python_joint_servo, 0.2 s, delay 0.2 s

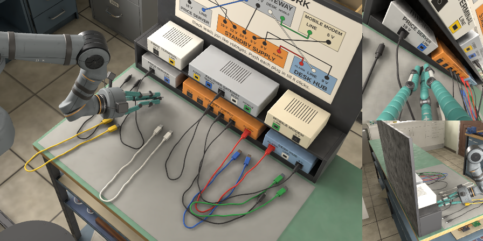R joints -28 61 100 109 128 121 -137, 621 -141 29, 87 -36 -34, 31 -13 94, 13. Torso joints 909. Base. Camera -140 -830 1257, 48 36 -80, 64 -77 4
arm.servo_j([-0.483, 1.064, 1.740, 1.898, 2.233, 2.120, -2.388])
arm.gripper.move(0.013)
torso.move(0.909)
base.move(0.000, 0.000, 0.000)

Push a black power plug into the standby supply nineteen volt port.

arm.servo_j([-0.492, 1.083, 1.702, 1.946, 2.213, 2.134, -2.403])
arm.gripper.move(0.000)
